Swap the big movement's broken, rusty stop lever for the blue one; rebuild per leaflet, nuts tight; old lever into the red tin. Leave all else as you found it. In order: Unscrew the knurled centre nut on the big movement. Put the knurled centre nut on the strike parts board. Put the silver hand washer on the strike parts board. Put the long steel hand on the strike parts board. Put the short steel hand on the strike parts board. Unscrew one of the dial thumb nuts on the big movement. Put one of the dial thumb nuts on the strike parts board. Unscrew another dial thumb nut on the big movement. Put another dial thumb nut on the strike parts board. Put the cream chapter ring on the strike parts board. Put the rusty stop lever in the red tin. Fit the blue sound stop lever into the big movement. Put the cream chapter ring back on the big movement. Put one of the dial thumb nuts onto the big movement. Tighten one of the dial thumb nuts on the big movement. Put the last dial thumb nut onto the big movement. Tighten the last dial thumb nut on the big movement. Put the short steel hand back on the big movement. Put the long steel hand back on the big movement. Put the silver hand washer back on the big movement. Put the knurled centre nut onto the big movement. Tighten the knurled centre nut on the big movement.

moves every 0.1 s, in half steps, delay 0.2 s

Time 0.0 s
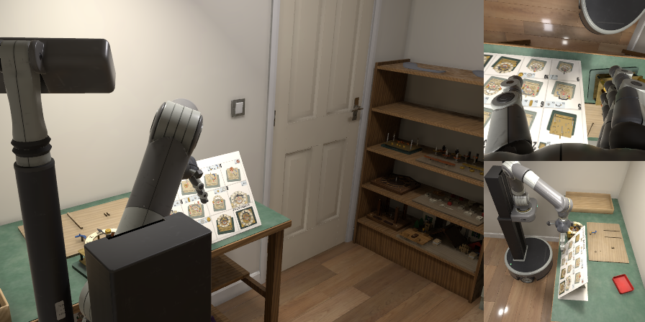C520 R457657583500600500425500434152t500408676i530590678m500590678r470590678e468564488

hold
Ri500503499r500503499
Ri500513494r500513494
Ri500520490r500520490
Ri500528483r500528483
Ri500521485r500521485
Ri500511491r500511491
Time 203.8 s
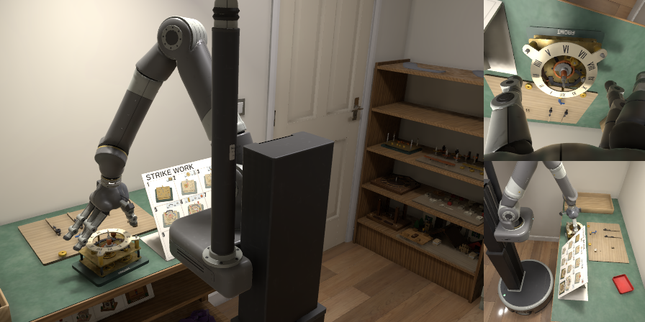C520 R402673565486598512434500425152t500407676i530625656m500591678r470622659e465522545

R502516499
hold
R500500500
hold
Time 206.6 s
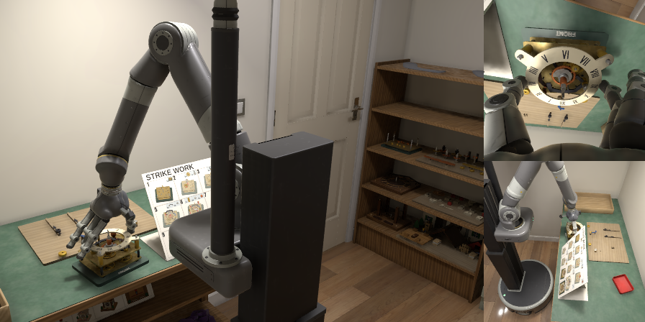C520 R402679565485598512434500425137t500417676i530618663m500578679r470615665e460525545

hold
hold
hold
R500484500
R500466500
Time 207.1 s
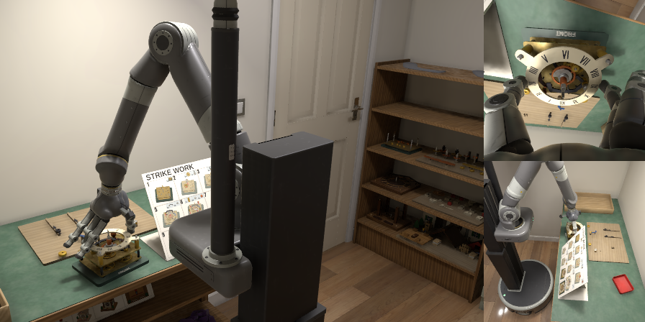C520 R402679565485598512434500425137t500417677i530621661m500578679r470623658e460525545

R500452500
R497444505
R479448522498502500500
R460460542
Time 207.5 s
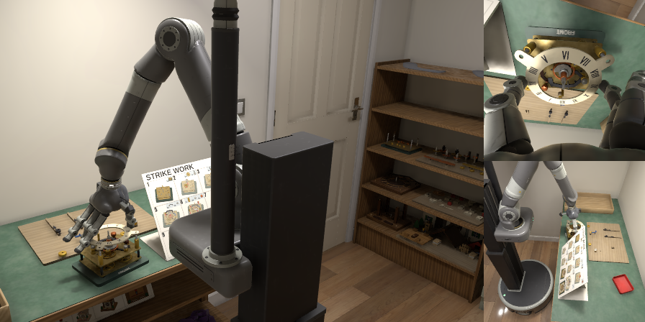C520 R402672565485598513434500425137t500417677i530621660m500578679r470623659e465522545

R441480558500504500500
R431494568500506500500
R428500574500506500500
R427500576500506500500
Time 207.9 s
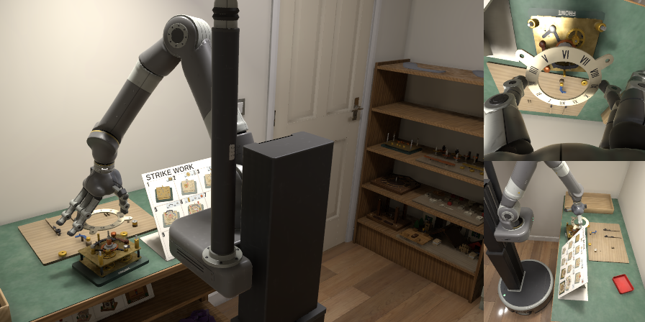C520 R394663574485598512433499426137t500417677i530621660m500578679r470623659e467522548

R428500574
R428500572502504500500
R428500572501506502500
R428502572501506502500
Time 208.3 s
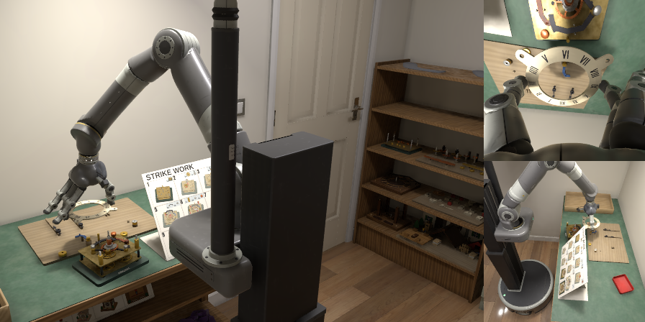C520 R377663590487598512430500429137t500417677i530621660m500578679r470623659e458532558

R428506574502506500500
R428512572502504500500
R428520572501504502500
R430526570501506502500
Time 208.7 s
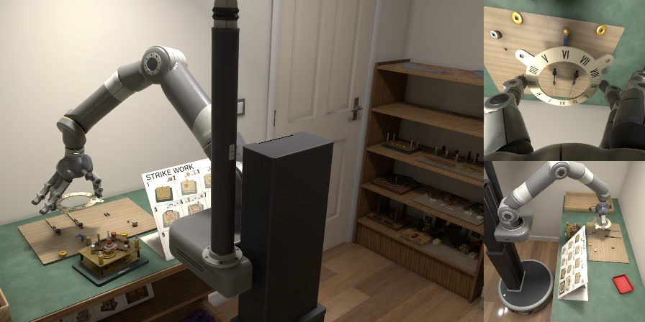C520 R361664606488598513427500432137t500417677i530621660m500578679r470623659e448545566

R436540565
R441554558501504502500
R455566543
R471572528
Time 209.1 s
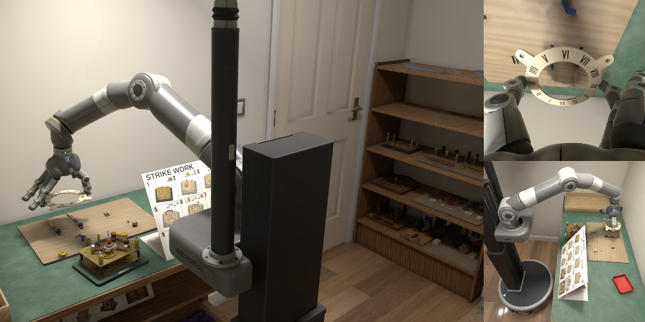C520 R346670622489598513424500435137t500417677i530621660m500578679r470623659e437565572

R484568515
R492556506503500503500
R498530501
R500508500
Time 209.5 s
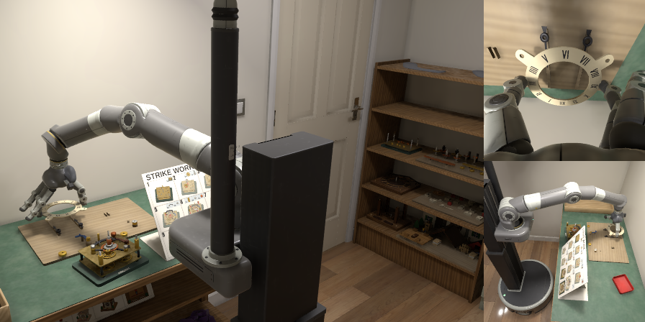C520 R339686629489598513423500436137t500417677i530621660m500578679r470623659e429586574

hold
hold
R500514500
R502528500498502500500
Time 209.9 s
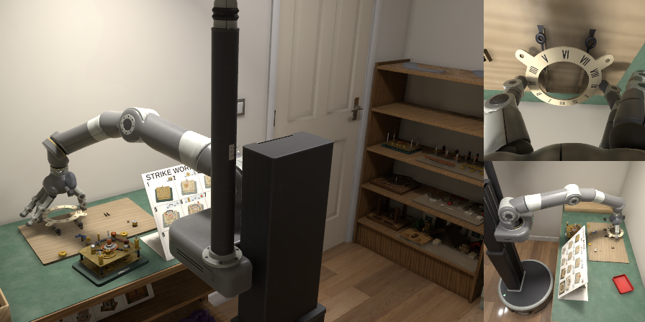C520 R339690629488598515423500436137t500417677i530621660m500578679r470623659e429588574

R502532500
R502526500
hold
R500504500
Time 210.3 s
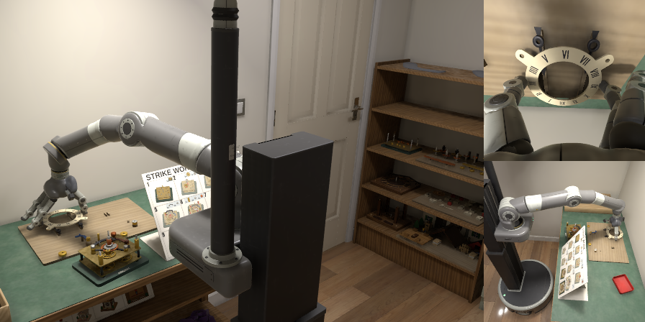C520 R339694629488598514423499437137t500417677i530621660m500578679r470623659e429592575

R500500500
hold
Rt500512503i500502498m500481503r500502498
Rt500504501i500501499m500494501r500501499
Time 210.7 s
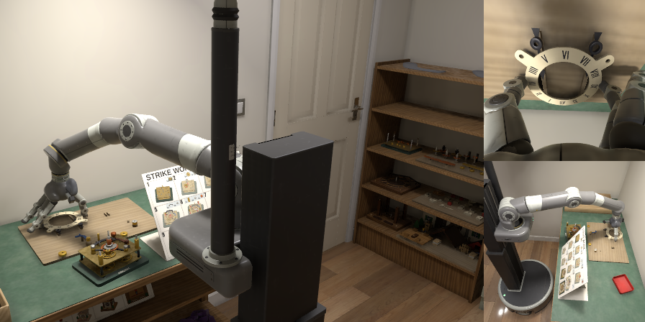C520 R339696629488598514423499437137t500417677i530621660m500578679r470623659e428593575

Rt500499500i500501500m500501500r500501500
Rt500498500i500501499m500502500r500501499
Rt500497500m500503500r500501499
Rt500496500i500500501m500503500
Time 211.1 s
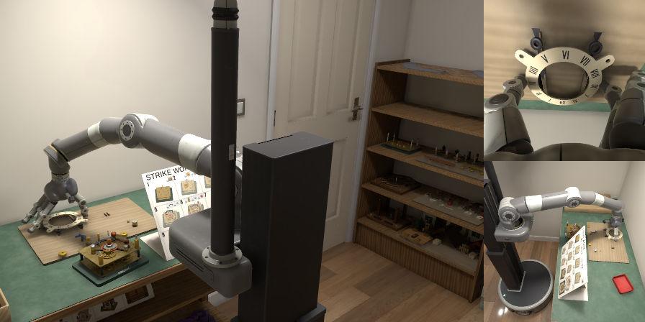C520 R339696629488598514423499437140t500416676i530620661m500579678r470622659e428593575

Rt500494500i500502498m500508500r500501499
Rt500494500i500502498m500508500r500501499
Ri500504496
hold
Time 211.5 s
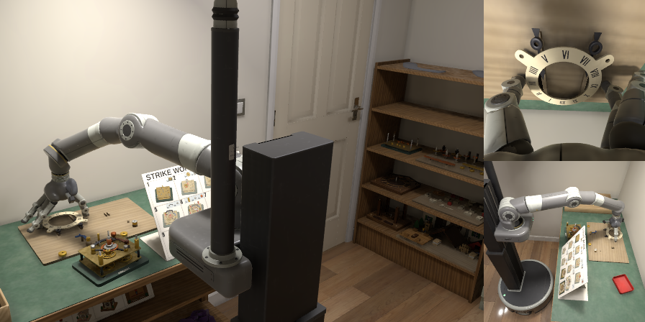C520 R339696629488598514423499437150t500411676i530620661m500585678r470623658e428593575

hold
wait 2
R500498500
R500496500
R500490500
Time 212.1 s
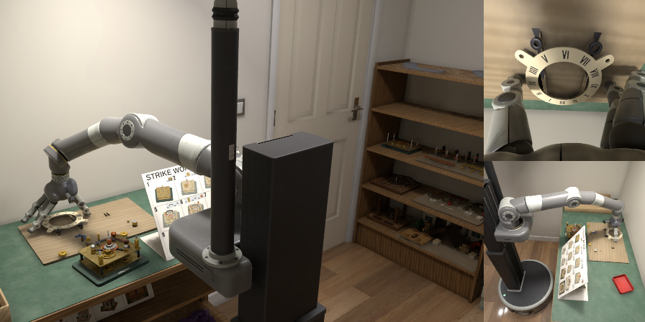C520 R339696629488598514423499437152t500407676i530620661m500590678r470624657e428593575

R500484500
R500480500
R502478500
hold
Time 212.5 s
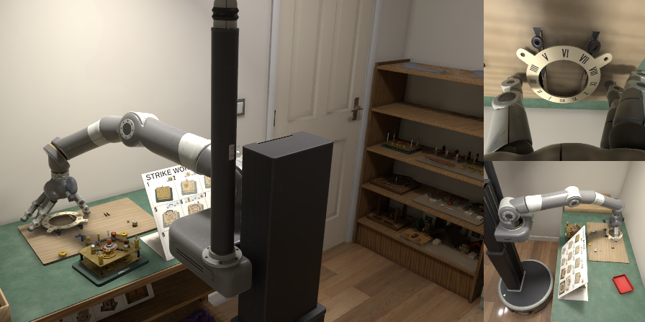C520 R339694629488598514423499437152t500407676i530620661m500590678r470624657e429591575

R500494500
hold
hold
R500478500t500504500m500496500
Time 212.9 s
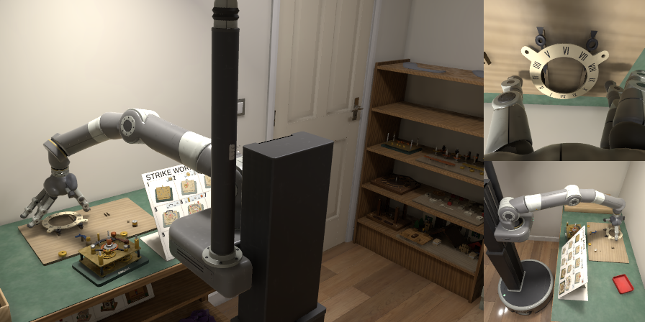C520 R339691629488598514423499437152t500407676i530620661m500590678r470624657e429589575

R502454499t500512500m500488500
R512434493500498498500
R524430485499496498500t500509499m500490499
R539428474497492497500t500508499m500490499
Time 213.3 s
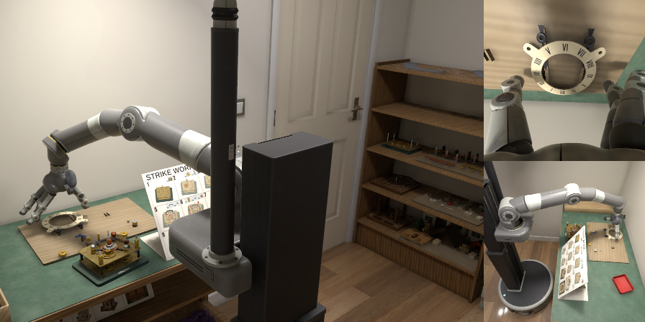C520 R339686629488598514423499437149t500412677i530620661m500585679r470624657e430585574

R554434461497490497500t500507499m500489499
R567444450495488497500t500507500m500488500
R577458444495484495500t500507500m500487500e560410497
R581474443496484493500t500507500m500487501
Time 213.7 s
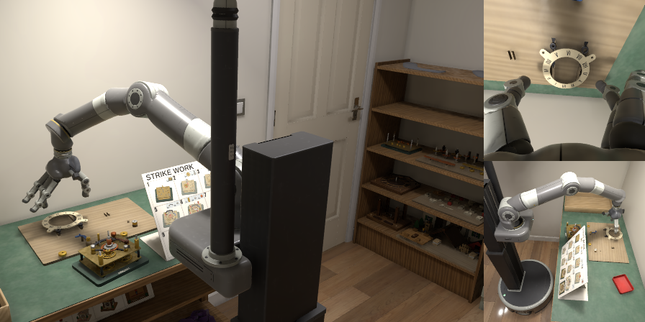C520 R347671623488599513426500432123t500424676i530620661m500570678r470624657e437566573

R581482441494484492500t500508499m500488500
R582488439493484494500t500509500m500488500
R582494439495484495500t500509500m500488500
R584498439496484493500t500509500m500488500
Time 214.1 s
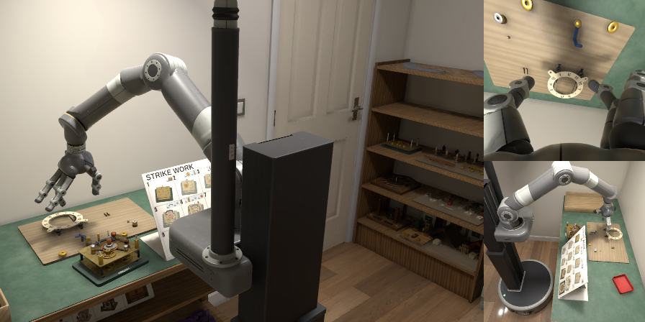C520 R365664610490599508435500424100t500432676i530620661m500555678r470624657e450547571

R582500439496484493500t500510500m500488500
R582500439496484493500t500510500m500488500
R582500439494484492500t500510500m500488500
R582500439494484492500t500511500m500488500
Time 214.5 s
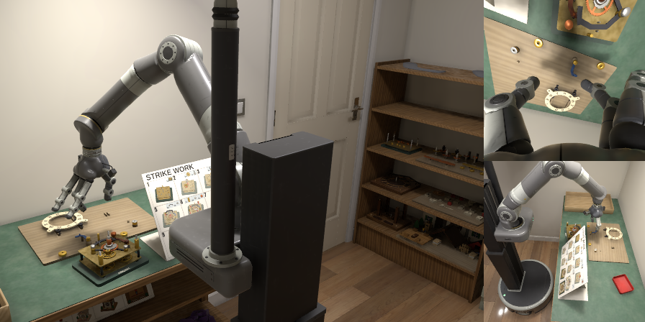C520 R383663597493600505445500416076t500442676i530620661m500540678r470624657e462534566

R581502441496484493500t500512500m500495500
R575504443497484493500t500512500m500495500
R567508450497486495500t500512500m500496500
R549520464497492495500t500512500
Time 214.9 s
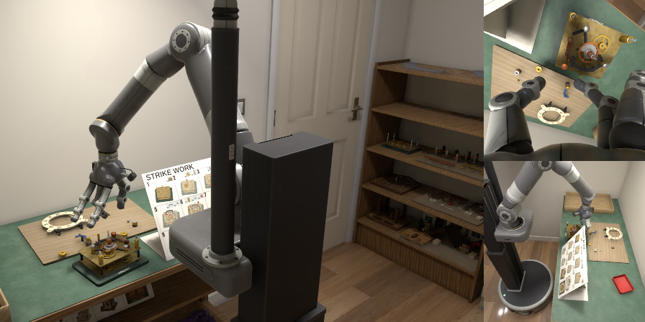C520 R401663583497600502456500410050t500454676i530620661m500527678r470624657e471526560

R532530479497494495500t500513500
R513524489t500502499m500496499
Rt500505498i500503498m500490497r500496503
Rt500502500i500505495m500499500r500501500
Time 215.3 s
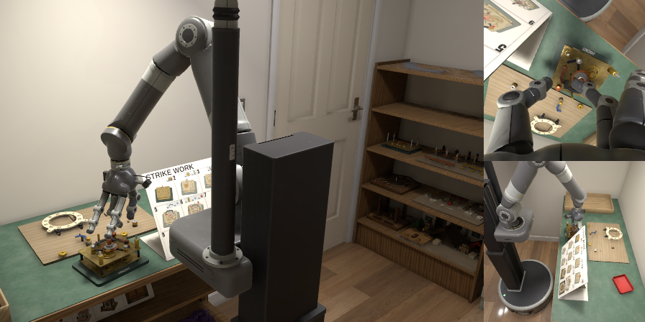C520 R412667575500600500463500407033t500468676i530620661m500524678r470624657e474523558

Rt500507499i500503497m500494498r500498502
R500502500t500502501i500503497m500506502r500503498
R500514500t500502500i500501499m500499500r500501500
R500526500t500501501i500502499m500506502r500501499
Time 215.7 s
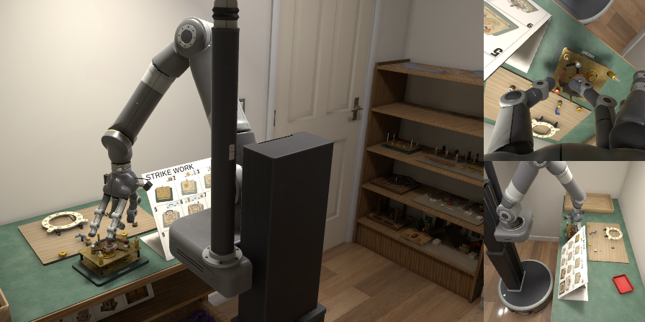C520 R413668574500600500464500407023t500472675i530623659m500519677r470623658e474524558

R500536500
R500540500r500501498
R500540500m500501500r500503497
R500538500r500505496
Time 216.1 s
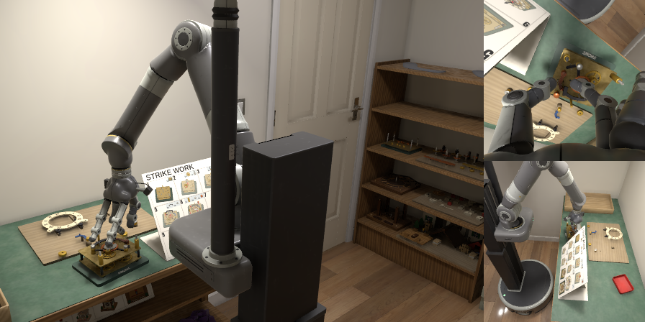C520 R413674574500600499463500407025t500474676i530625657m500522678r470622659e471526561

R502532500r500503497
R500524498r500503497
R500514498r500501499
hold
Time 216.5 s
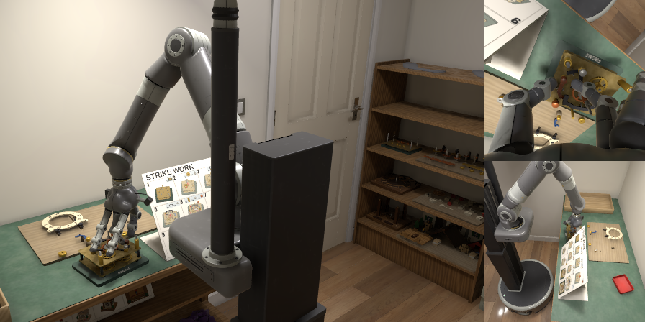C520 R413682574501600499464500407026t500474676i530625657m500523678r470624658e466530564

hold
hold
Rt500506500m500495500
hold
Rt500506500m500495500
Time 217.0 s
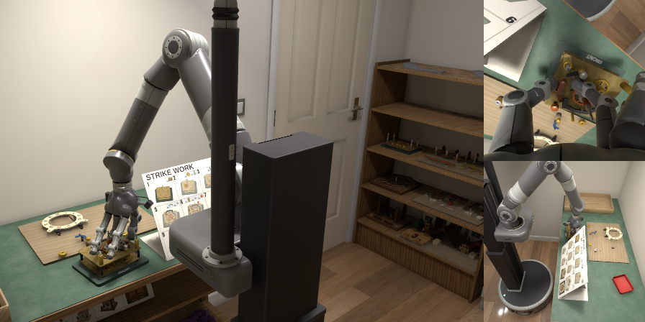C520 R413684574500600500463500407025t500474676i530625657m500523678r470625657e465531564

Rt500506500m500494500
Rt500506500m500494500
Rt500506500m500494500
Rt500502499i500499501m500496498r500499501
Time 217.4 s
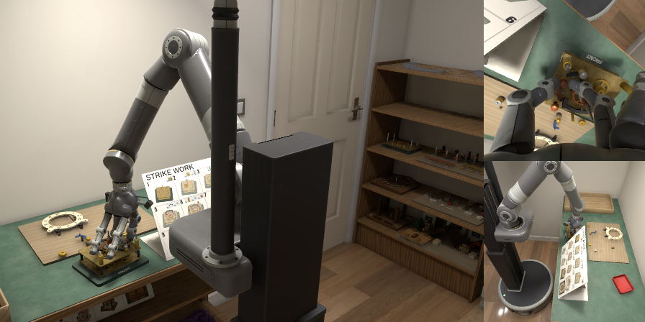C520 R413684574500600500463500407013t500481676i530625657m500517678r470625657e465531564

Rt500505497i500496504m500492496r500495504
Rt500507496i500493506m500489494r500493506
Ri500492507m500490496r500493506
Rt500508497i500490508m500489496r500492506
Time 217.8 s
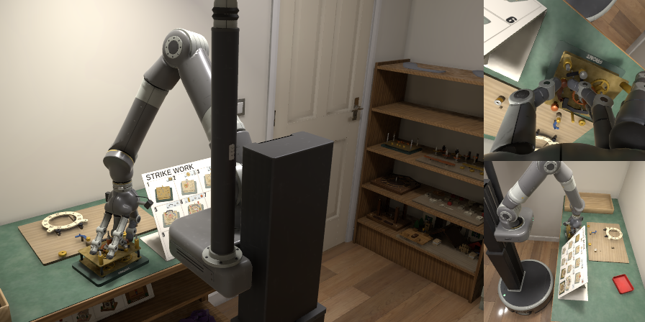C520 R413684574500600500463500407010t500482676i530624658m500515678r470624658e465531564

Ri500493505r500492506
Ri500494504r500492506
Ri500496503r500492505
Ri500495503r500492505
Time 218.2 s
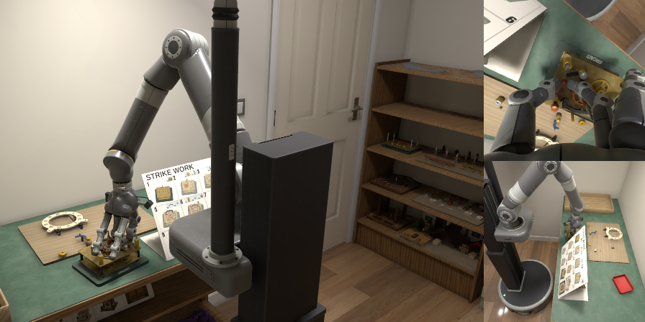C520 R413684574500600500463500407009t500483676i530612667m500515678r470614666e465531564

Ri500503498r500505497
Ri500502498r500505497
Ri500504497r500505497
Ri500504497r500503498
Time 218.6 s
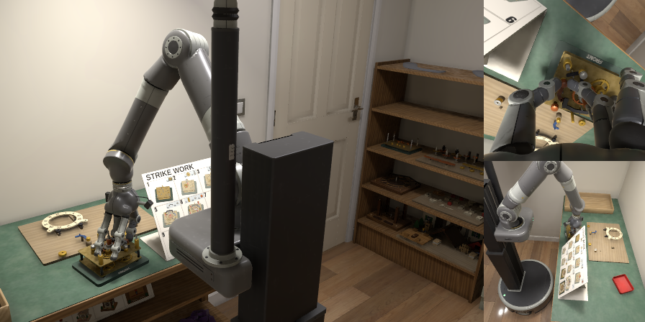C520 R413684574500600500463500407009t500483676i530608670m500515678r470608670e465531564

Ri500505497
Ri500505497
Ri500504497r500502499
hold
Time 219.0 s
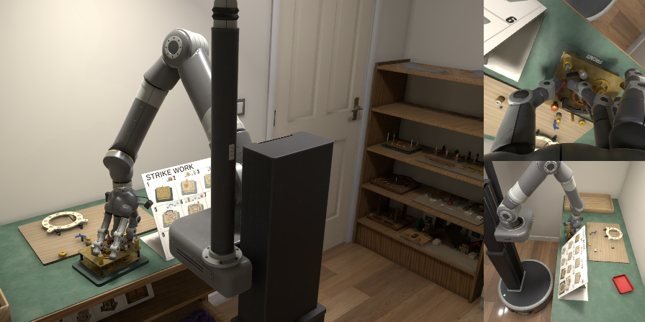C520 R413684574500600500463500407009t500483676i530615665m500515678r470614666e465531564

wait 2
R500498502499500496500i500506495r500506495
R500496502498500491500
R498494501496500489500i500506495r500506495
R498494501494500488500i500506495r500506495
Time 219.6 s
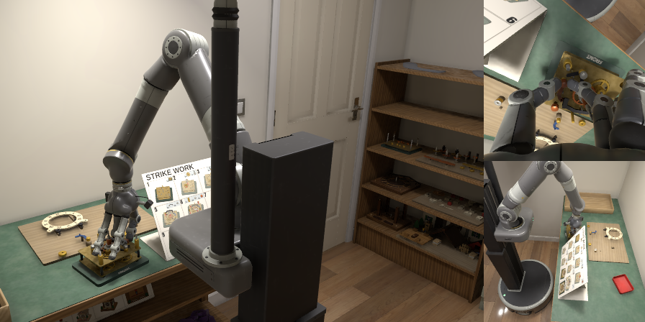C520 R413684574502600499464500407009t500483676i530616665m500515678r470615665e465532565

R498494501494500488500i500506495r500506495
R498494501495500487500i500506495r500506495
R498494500497500487500
R500494500496500491500
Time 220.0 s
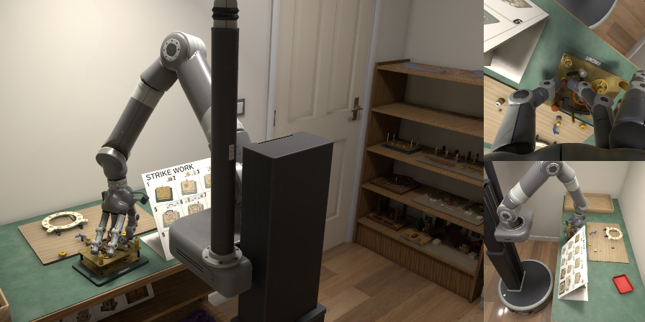C520 R413682575510599496464500407009t500483676i530623659m500515678r470621661e463534566

R503496503497502495500
R508498508
R510500510500500498500
R510500510
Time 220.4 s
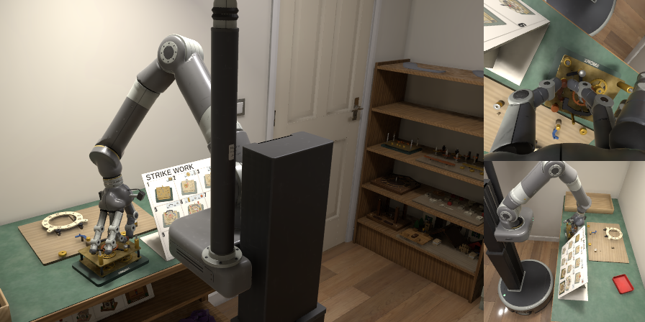C520 R413681575517598493463500407009t500483676i530626656m500515678r470623659e461536567

R510500510
R510496509
R507490506
R503484503
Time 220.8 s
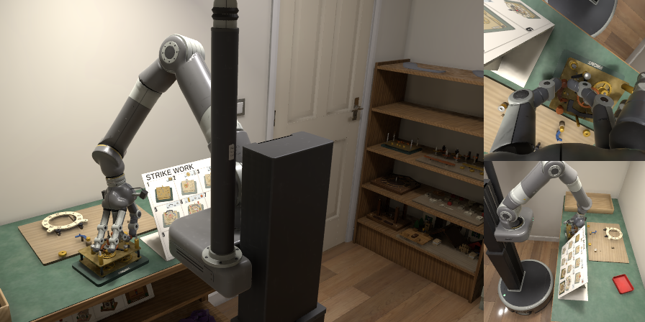C520 R415681577518598493463500407009t500483676i530626655m500515678r470623659e462535568

R502476500
R502470500
R500460500
R498452500
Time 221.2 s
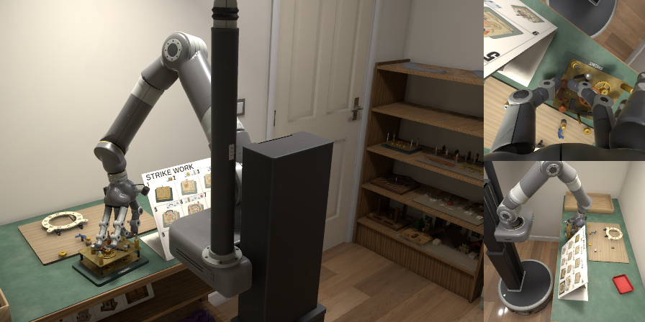C520 R416678578518598493463500407009t500483676i530626655m500515678r470623659e464533567

R492444506500500500500
R483440519501500502500
R464450541501500502500
R449470562503500503500
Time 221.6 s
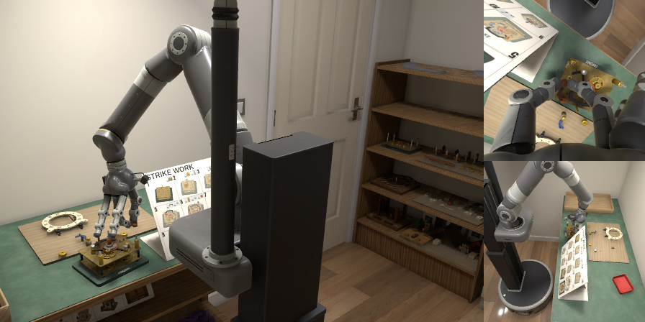C520 R415667578517598493463500407009t500483676i530626655m500515678r470623659e469528563

R452488583505500505500
R470498594505500505500
R494498599505500505500
R509500603504500507500
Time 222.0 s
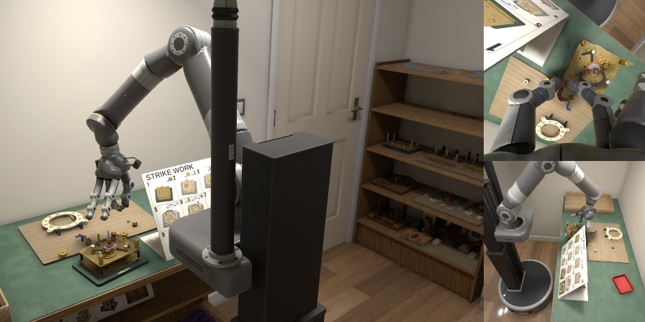C520 R406660591514599496463501407009t500483676i530626655m500515678r470623659e468530565

R519500603504500507500
R524500600505500505500
R527500598505500505500
R531500597505500505500
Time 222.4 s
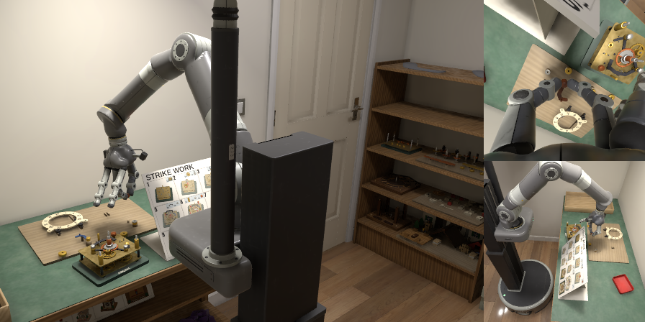C520 R407660614510599498463502407009t500483676i530626655m500515678r470623659e470535573

R535498598505500505500
R535500596505500505500
R535500596505500505500
R537500597505498505500
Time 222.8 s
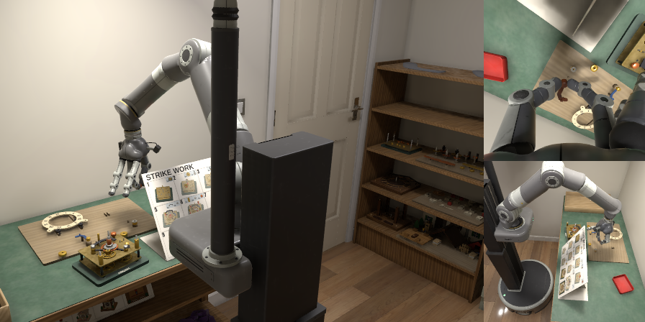C520 R413660636507600501463503407009t500483676i530626655m500515678r470623659e474540581

R537500597505500505500
R537502597505500505500
R536506594505500505500
R538510595505500505500
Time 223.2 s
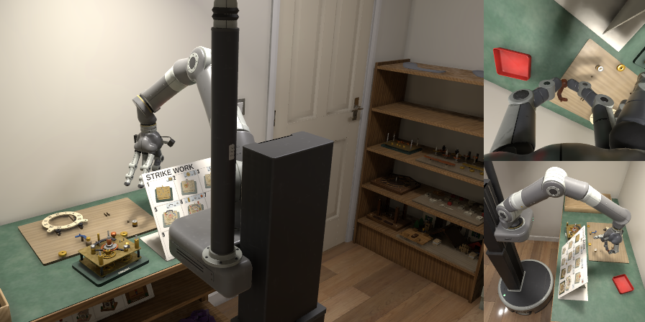C520 R421660657503600504464505407009t500483676i530626655m500515678r470623659e478547589

R538516595505500503500
R536522593505500503500
R533534588505500505500
R532546583505500505500
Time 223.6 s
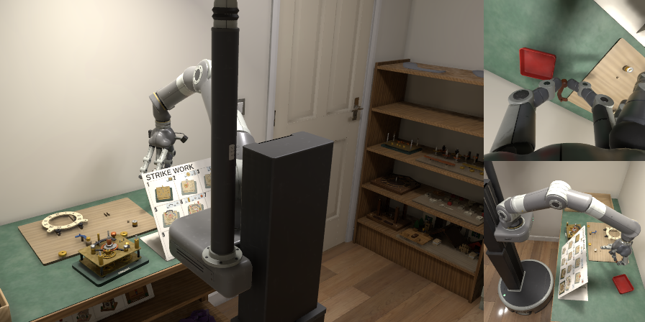C520 R430662679500600506464506407009t500483676i530626655m500515678r470623659e481558598

R526560566505500503500
R516568547
R507564524504500501500
R502554511
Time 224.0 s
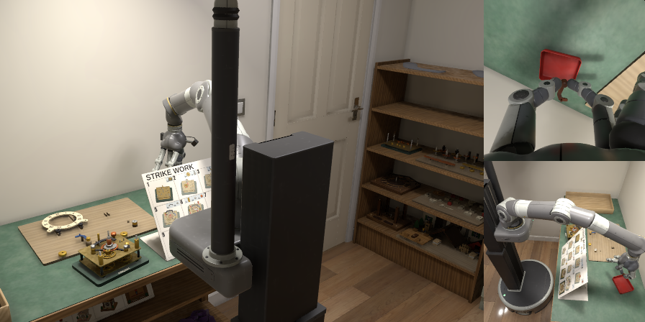C520 R437672696497600508463506407009t500483676i530626655m500515678r470623659e482575606

R500530502
R498510500
hold
hold
